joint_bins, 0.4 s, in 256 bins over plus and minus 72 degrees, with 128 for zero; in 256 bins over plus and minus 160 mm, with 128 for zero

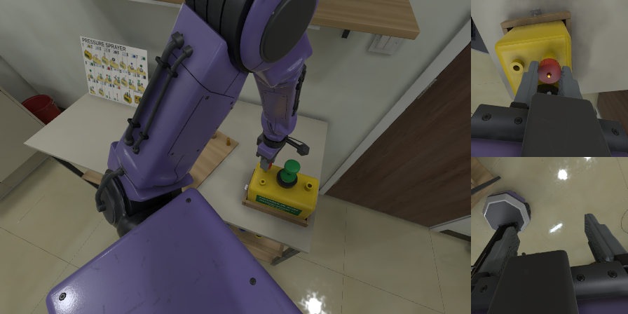R joints 153 6 -54 79 48 -96 -26, 416 -569 465, 0 0 -100, 0 -100 0, 94. L joints 148 -10 -3 124 31 -31 89, 415 241 191, 0 0 -100, 99 16 0, 31. Torso joints 822. Base. Head 48 56. Camera 98 53 746, 37 42 -83, 74 -67 0

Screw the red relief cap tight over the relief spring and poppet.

128 128 128 128 128 128 128 255 125 129 128 128 128 131 127 69 128 128 128 128 128 128
